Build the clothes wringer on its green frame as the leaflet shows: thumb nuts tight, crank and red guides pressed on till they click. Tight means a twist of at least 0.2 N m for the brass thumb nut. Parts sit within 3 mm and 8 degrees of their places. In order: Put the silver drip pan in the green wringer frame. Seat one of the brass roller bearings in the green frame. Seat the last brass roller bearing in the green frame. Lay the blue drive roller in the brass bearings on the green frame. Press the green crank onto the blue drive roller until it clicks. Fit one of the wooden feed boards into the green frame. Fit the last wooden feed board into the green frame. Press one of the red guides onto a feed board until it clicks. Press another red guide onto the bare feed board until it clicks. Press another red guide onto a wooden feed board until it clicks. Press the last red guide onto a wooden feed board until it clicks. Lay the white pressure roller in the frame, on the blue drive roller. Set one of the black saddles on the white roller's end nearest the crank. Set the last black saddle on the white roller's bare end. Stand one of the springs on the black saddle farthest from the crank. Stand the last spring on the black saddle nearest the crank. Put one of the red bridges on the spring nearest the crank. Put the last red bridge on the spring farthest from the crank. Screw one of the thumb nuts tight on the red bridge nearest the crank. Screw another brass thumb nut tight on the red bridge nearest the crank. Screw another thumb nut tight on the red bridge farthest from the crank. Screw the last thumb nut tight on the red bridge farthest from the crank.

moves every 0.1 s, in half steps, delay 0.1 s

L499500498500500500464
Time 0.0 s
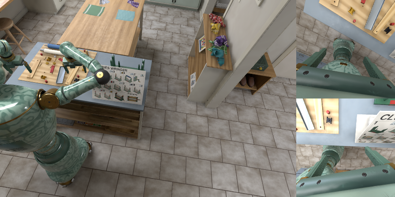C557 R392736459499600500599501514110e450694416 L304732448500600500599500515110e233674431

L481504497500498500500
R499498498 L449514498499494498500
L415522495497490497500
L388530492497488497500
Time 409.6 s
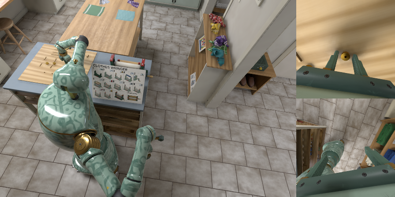C557 R515737326500600501538501407110e492704259 L340800536499600500580501440024e397709510

hold
L500494500
L500474500
L506448501
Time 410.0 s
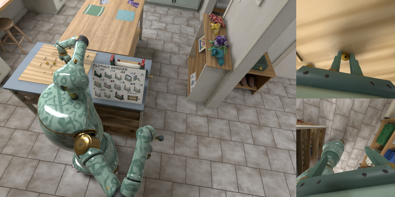C557 R515737326500600501538501407110e492704259 L340798536499600500580501440024e398708510

L530430505
L556424509
L573428514
L582438516
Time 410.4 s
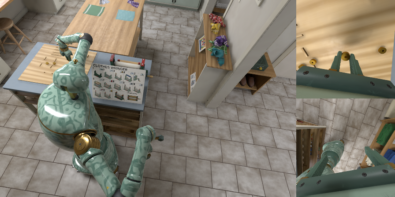C557 R515737326500600501538501407110e492704259 L348784537499600501580501440024e406703508

L588446516
L588452516
L579466514
L564484512
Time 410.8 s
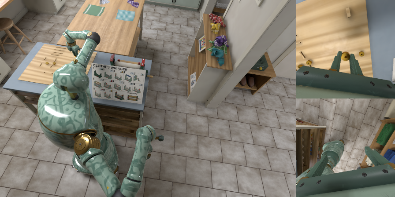C557 R515737326500600501538501407110e492704259 L368773541499600500580501440024e425694502

L545500508
L528508506
L513506503
L504502501
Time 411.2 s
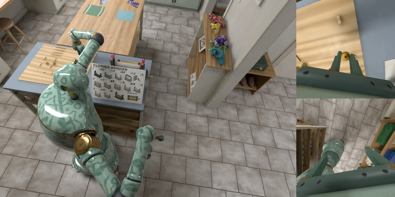C557 R515737326500600501538501407110e492704259 L375773542499600500580501440024e429694500

hold
hold
B500500499
B500498490
B501496473
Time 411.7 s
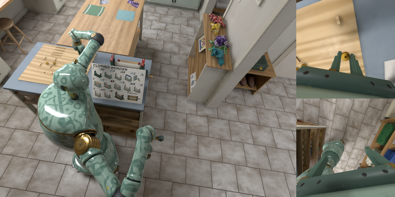C557 R515737325500600501538501407110e491704259 L376774542499600500580500440024e429694500

B501493456
B501491444
B501490440
B501491442
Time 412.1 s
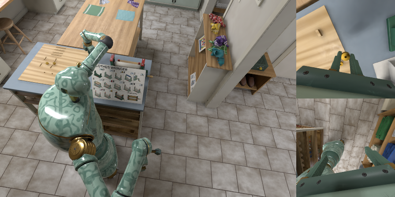C557 R509738305500600501522501403110e474704243 L405773541499600500569501428024e452694491

B501493452
B501495467
hold
hold
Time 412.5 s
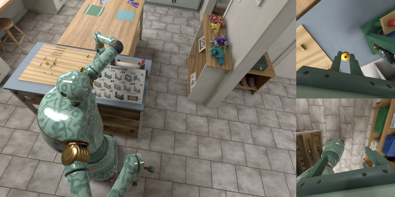C557 R503738293500600501513501401110e463704235 L424773538499600500562501421024e464694485

hold
hold
hold
L505468497500494500500
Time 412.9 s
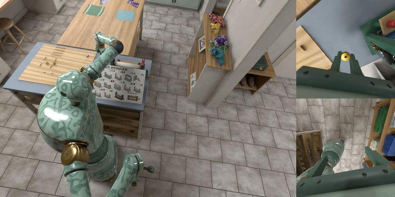C557 R503737293500600501513501401110e463704235 L423773538499600500562500421024e465694484

L512434498500488500500
L535408493500482500500
L558402489500478500500
L583408485499474498500
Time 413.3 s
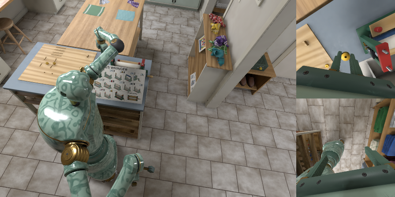C557 R503737293500600501513501401110e463704235 L430756537499600501571501429024e468685477

L600424483499474498500
L612440481500476500500
L617452478498476501500
L624462477499476498500
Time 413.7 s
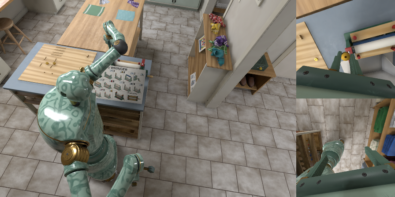C557 R503737293500600501513501401110e463704235 L450744533499600501581501442024e473680467

L626472478499476498500e518486454
L627478479499476498500e514490463
L627482479499476498500
L628488477499476498500
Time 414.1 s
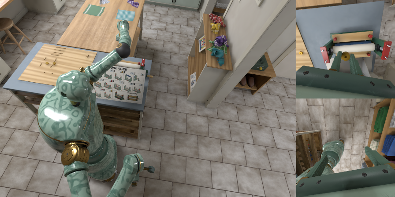C557 R503737293500600501513501401110e463704235 L476738528499600500591501458024e478678457

L628494477499474498500
L628506477501474497500
L623518479501476497500
L597536482499480498500
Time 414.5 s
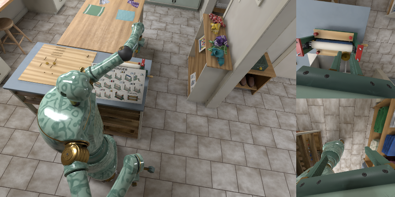C557 R503737293500600501513501401110e463704235 L503738523499600500597501475024e481681454

L567548489499484498500
L536548495501490497500
L514536497501494497500
L502518499
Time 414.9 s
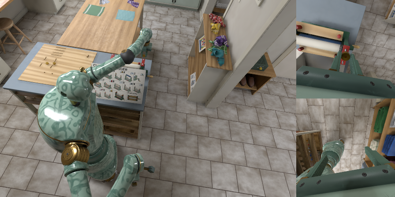C557 R503737293500600501513501401110e463704235 L516747520500600500599500486024e484689455

L500506500
hold
hold
L497504499
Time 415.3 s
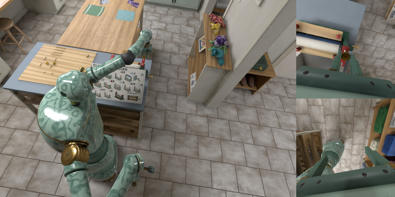C557 R503737293500600501513501401110e463704235 L516748520500600500599500486024e485690456

L495508498
L496508497499500498500e499496498
L497506499
hold
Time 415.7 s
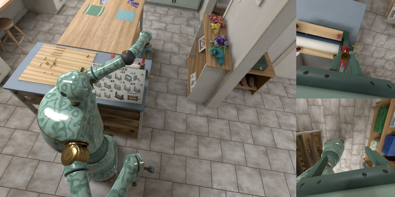C557 R503738293500600501513501401110e463704235 L516750520501600499599499486024e485690455

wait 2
L499500498
L499502498
L500504500
L500506500
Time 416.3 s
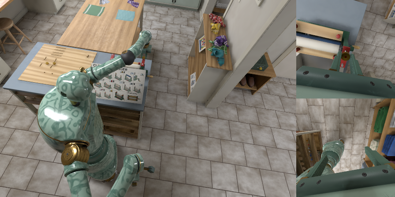C557 R503737293500600501513501401110e463704235 L515750520501600499599499486024e485690455

L500510500
L500510500
L497510499
L499510498
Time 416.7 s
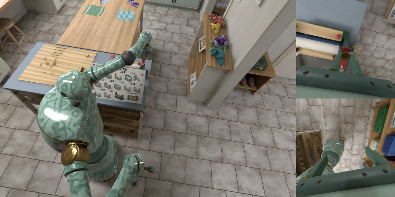C557 R503737293500600501513501401110e463704235 L516753520501600499599499486024e485691455

L500508500
L500508500
L500510500
L500514500
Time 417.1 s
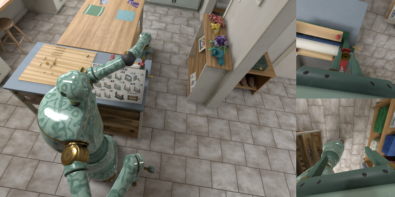C557 R503737293500600501513501401110e463704235 L515754520500600500599499486024e486692455

L500500500500500500500
hold
hold
hold
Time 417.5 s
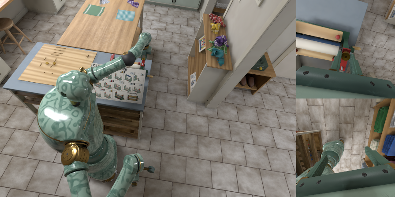C557 R503738293500600501513501401110e463704235 L515754520501600500599499486024e486692455

hold
L500500500500510500500
L500500500500548500500
L500500500500586500500
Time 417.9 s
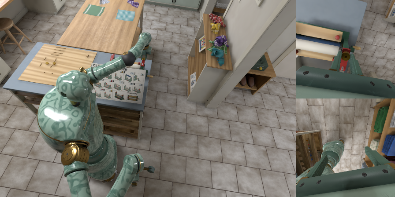C557 R503737293500600501513501401110e463704235 L515754520501600500598499479024e486692455

L500500500500604500500
L500500500500608500500
L500500500502610499500
L500500500502608499500
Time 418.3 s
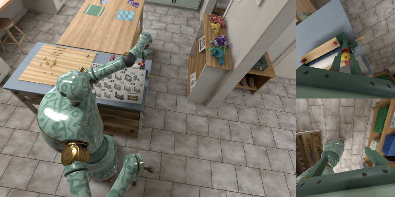C557 R503737293500600501513501401110e463704235 L515754520500600500548499412024e486694454

L500500500500608500500
L502500499500608500500
L502500499502608499500
L502500499502608499500
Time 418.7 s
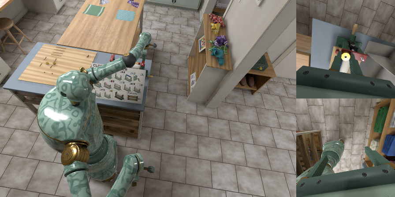C557 R503737293500600501513501401110e463704235 L515754520500600500471500404024e487695454

L502500499500608500500
L502498499500608500500
L500498500502608499500
L502498499502608499500
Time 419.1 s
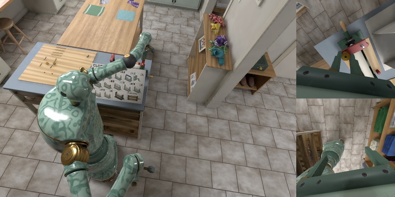C557 R503737294500600501513501401110e463704235 L515754520500600500411500454024e487697454

L502498499500610500500
L500498500499610498500
L500498500499608498500
L500498500502598499500
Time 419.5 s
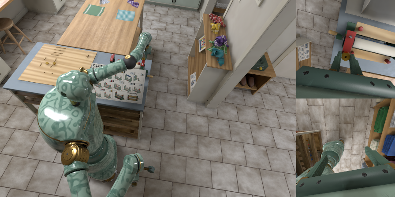C557 R503737293500600501513501401110e463704235 L515754520500600499405500532024e488699454

L500498500502558499500
L500498500500520500500
hold
hold
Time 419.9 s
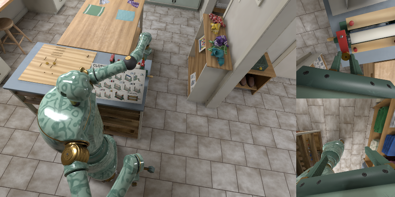C557 R503737293500600501513501401110e463704235 L515755520500600499417500555024e488700454

L500498500500456500516
L499498498500414500500
L499498498500396500500e497488499
L500500500500394500500
